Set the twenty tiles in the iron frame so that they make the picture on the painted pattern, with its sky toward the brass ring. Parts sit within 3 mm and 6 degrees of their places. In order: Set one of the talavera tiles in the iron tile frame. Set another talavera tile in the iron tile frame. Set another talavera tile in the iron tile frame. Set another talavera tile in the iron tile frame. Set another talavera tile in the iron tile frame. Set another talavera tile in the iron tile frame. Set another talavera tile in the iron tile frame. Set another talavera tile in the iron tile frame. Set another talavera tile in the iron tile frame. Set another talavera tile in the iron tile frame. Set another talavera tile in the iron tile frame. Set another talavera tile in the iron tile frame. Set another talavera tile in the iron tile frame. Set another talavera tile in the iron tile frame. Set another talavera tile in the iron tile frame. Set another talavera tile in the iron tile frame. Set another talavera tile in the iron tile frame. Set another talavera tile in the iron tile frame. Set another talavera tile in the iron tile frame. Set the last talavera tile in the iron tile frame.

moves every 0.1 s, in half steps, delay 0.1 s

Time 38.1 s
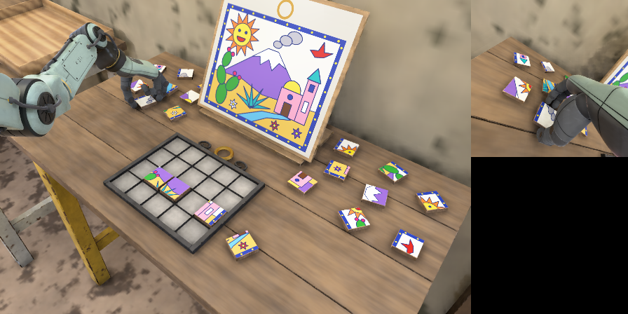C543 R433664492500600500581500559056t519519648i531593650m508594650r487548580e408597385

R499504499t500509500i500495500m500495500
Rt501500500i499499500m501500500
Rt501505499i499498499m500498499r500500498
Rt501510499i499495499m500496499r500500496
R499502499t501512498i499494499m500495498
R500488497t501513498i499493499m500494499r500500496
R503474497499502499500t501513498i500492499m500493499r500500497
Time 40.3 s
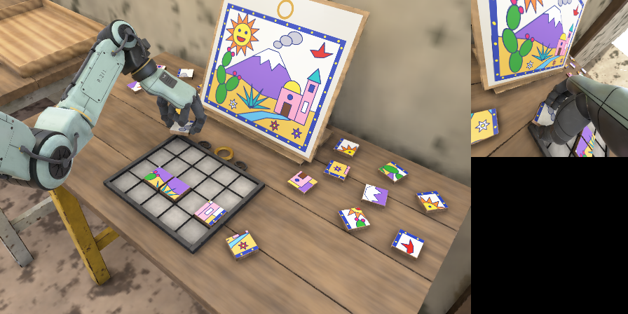C543 R469654444500600501596501471047t519522649i531588650m508589650r487551568e418610366

R562502419497546500500
R551506432497538500500
R539508445497528500500
R524512462499518499500
R514514477499508499500
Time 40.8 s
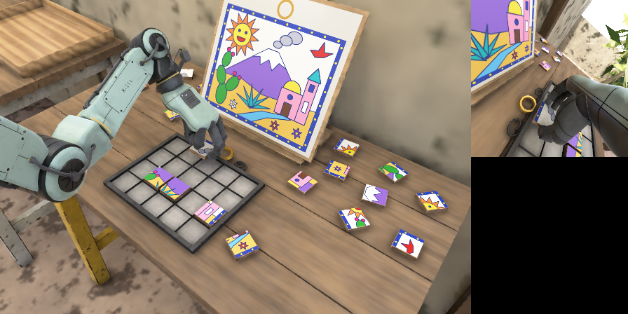C543 R483655425499600500578501438047t519522649i531588650m508589650r487551568e424611362

R505512487
R503510492
R502506496
hold
hold
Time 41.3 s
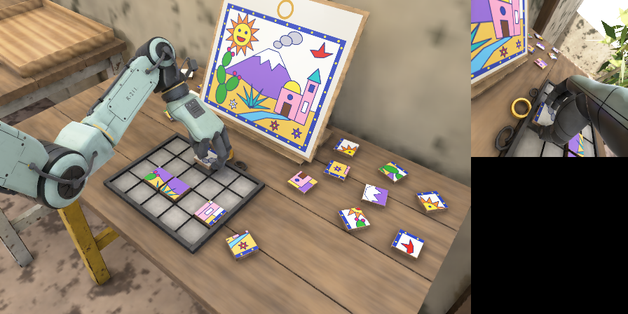C543 R485658421500600500576500435047t519522649i531588650m508589650r487551568e424612359

R497512500500502500500t501506499i500496499m500497499
R497524500t501500500i500499500m500499500
R499520499t500499500i500501500m500501500
R500510500
Ri500502500m500502500
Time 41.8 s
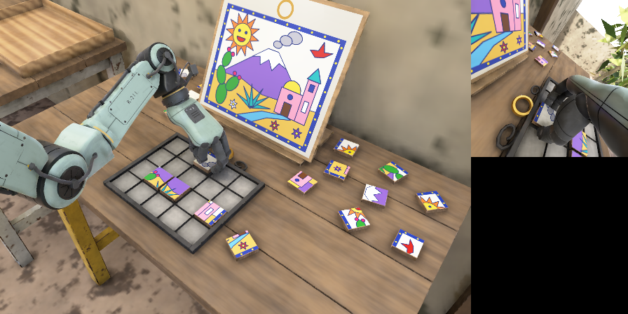C543 R485661421500600500576500435050t520520649i531589650m508589650r487551568e424613359

R500498500t500499500
R501484499t500495500i500505500m500505500r500500501
R503472497500498500500t500492500i500508500m500508500r500498506
R510464493500496500500t500491500i499510500m500510500r500497507
R520464490500494500500t500492500i499509500m500509500r500498507
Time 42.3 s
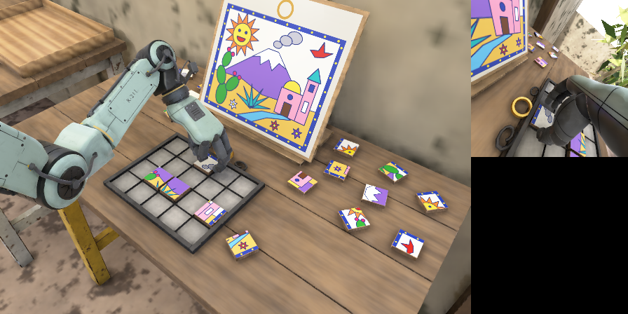C543 R485659421500600500576500435060t520516649i531595650m508595650r487550570e424613359

R538470482500488500500t500496500r500500506
R555478471500482500500
R571490462500476500500
R583496457500472500500r500500501
R587500456499472499500r500500501
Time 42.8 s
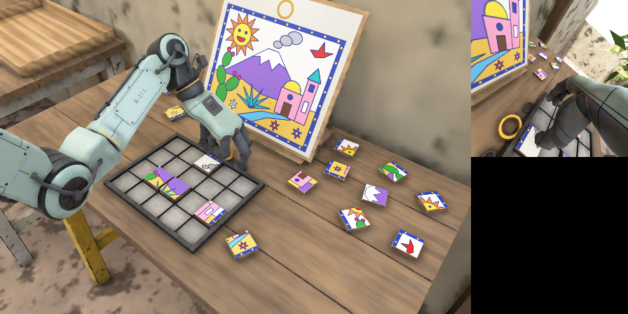C543 R498652414500600500585500447076t519509649i530604650m508604650r487548579e428614355

R587500456500470497500
R587500456501470499500
R586500454501472499500
R586500454500472497500
R587500456500470497500
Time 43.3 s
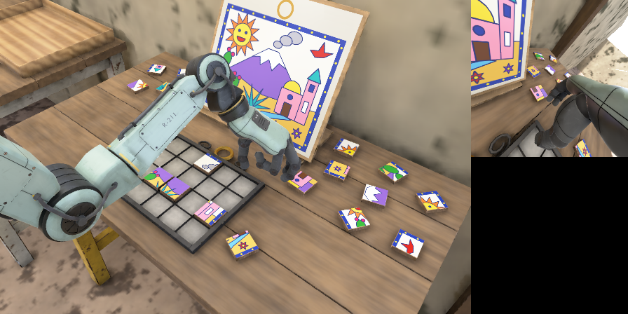C543 R522652402499600500596501472076t519509649i530604650m508604650r487548580e434615346

R587500456501470499500
R587500456501472499500
R587500456501472499500
R586500457501472499500
R577498463501476499500
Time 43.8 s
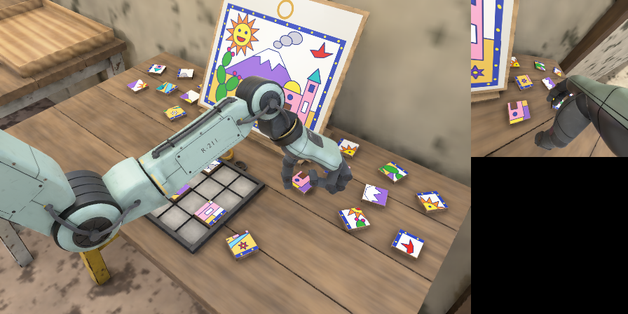C543 R546652390499600499600501500076t519509649i530604650m508604650r487548580e445613340

R562500468501480499500
R542500478500486497500
R526498487500490497500
R512500495
R504500499
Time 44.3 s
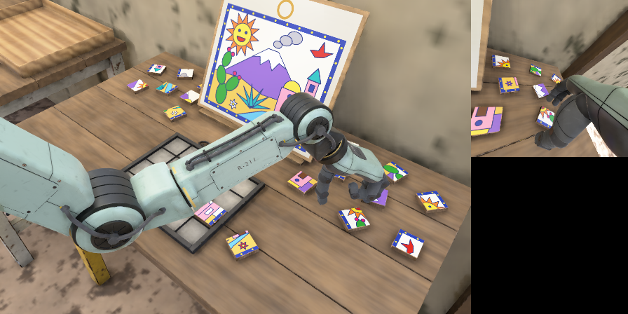C543 R561651382500600499598500517076t519509649i530604650m508604650r487548580e455609337

hold
hold
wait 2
B500500496
B500500485
B500500470
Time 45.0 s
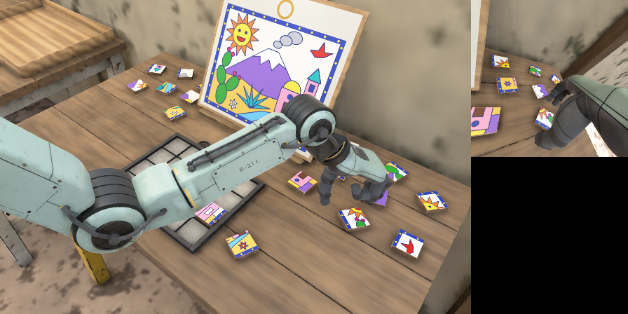C543 R562651381500600500598500517076t519509649i530604650m508604650r487548580e455609337

R502500496 B500500458
B500500452
R500500497 B500500451
B500500456
B500500467
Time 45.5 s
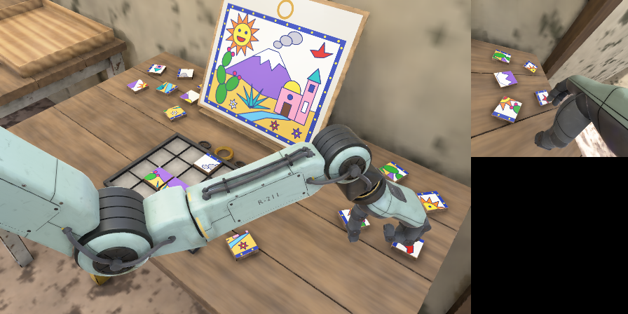C543 R572652354500600500600500502076t519509649i530604650m508604650r487548580e460609327

B500500482
R499500504 B503500497
B513500509
R500500503500500500500 B526500520
R504504505 B538501529
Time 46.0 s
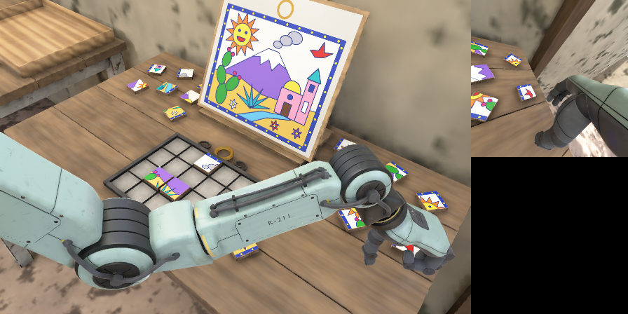C543 R576651345500600500600500497076t519509649i530604650m508604650r487548580e463609324

R506506509 B546502535
R502504507 B550502536
B549502535
B544501532
B536501525
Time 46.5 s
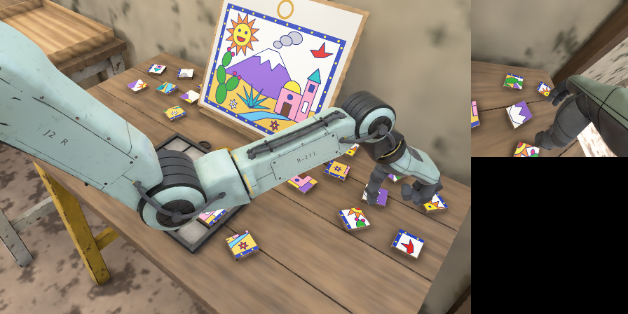C543 R587652386500600500600500509076t519509649i530604650m508604650r487548580e478609350

B525501518
R499496496 B511500508
hold
hold
hold
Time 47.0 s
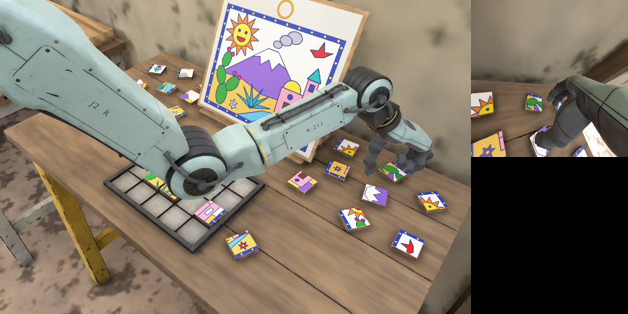C543 R591652404500600500599500515076t519509649i530604650m508604650r487548580e483609362

hold
hold
hold
hold
R510500493
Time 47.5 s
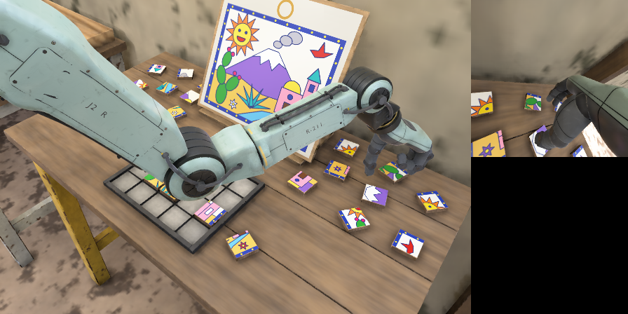C543 R591652403500600500599500515076t519509649i530604650m508604650r487548580e483609362

R524502488
R540504481
R551506473
R561506466
R569506462
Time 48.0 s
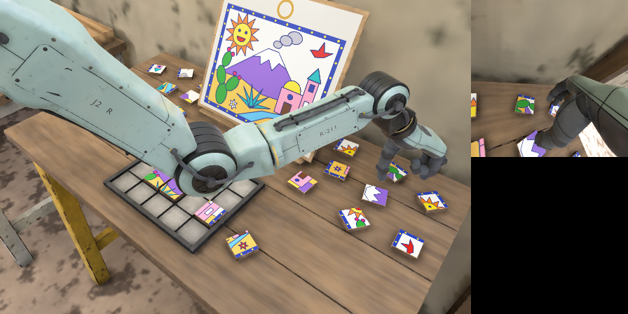C543 R599652399500600500599500515076t519509649i530604650m508604650r487548580e489605361

R564508466
R550512474
R533514482
R519514488
R510512493
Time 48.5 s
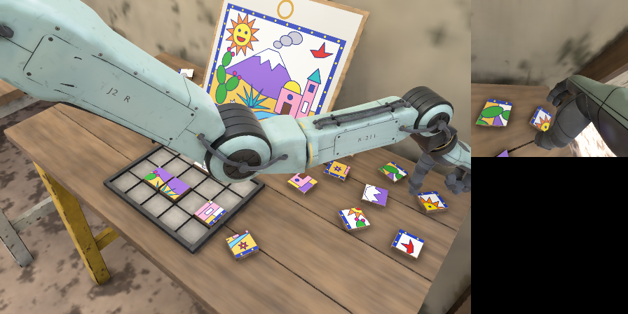C543 R614655391499600500599501515076t519509649i530604650m508604650r487548580e502595359

R507510496
R504506499
hold
hold
hold
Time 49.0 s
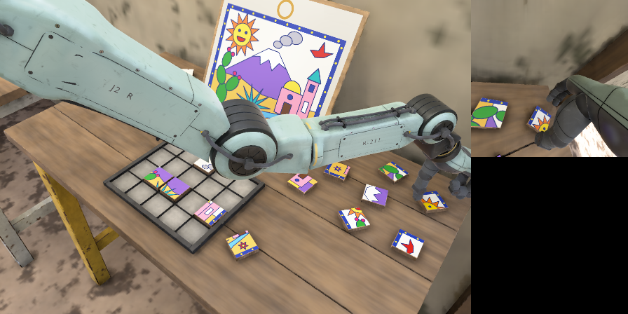C543 R616658390500600500599500515076t519509649i530604650m508604650r487548580e503594359

R497516503t500504500i500497500m500496500
R496530504t500507500i500494500m500493500
R496532501t500510500i500491500m500490500
R497524500t500511500i500490500m500490500
R500514500t500510500i500489500m500489500
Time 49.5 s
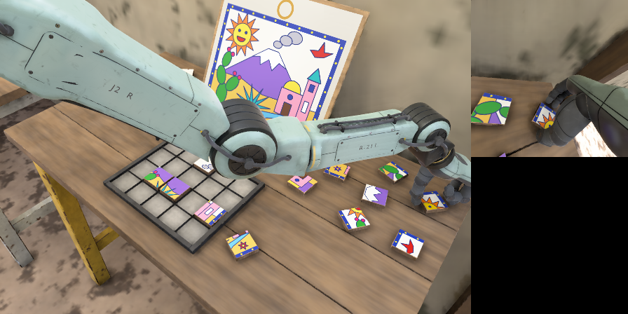C543 R615663391500600500599500515059t520517649i530596650m508595650r487548580e503594359

Rt500509500i500489500m500494500
Rt500498500i500499500m500499500
Rt500503499i500499499m500498498r500500499
Rt501509498i500497499m500496498r500500496
Rt501513498i500495499m499494498
R499498501r500500496
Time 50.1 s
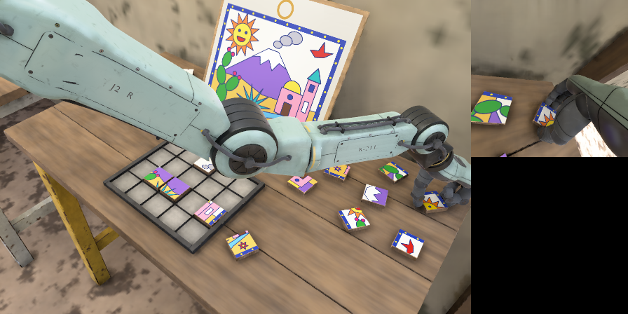C543 R615664391500600500599500515049t519522648i531589650m509589649r487548578e504593359

R499486501t501512498i499493499m500493499r500500497
R497472500r500500497
R487460501r500501497
R473458504500498500500
R453466506500494500500r500501497
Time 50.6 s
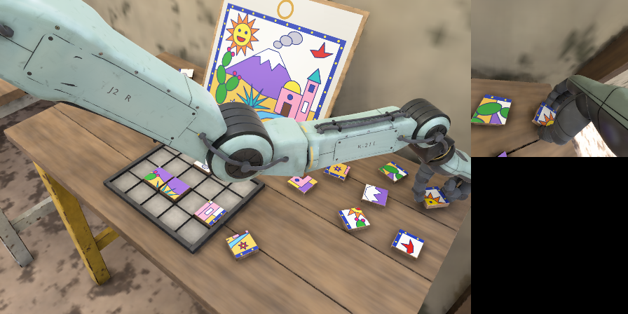C543 R614659391500600500599500515047t520522648i530589650m509589650r487549572e501596359

R433474509500490500500
R413488514500488503500r500501497
R399496517500486503500
R394500519499486501500
R392502521499486501500r500501499
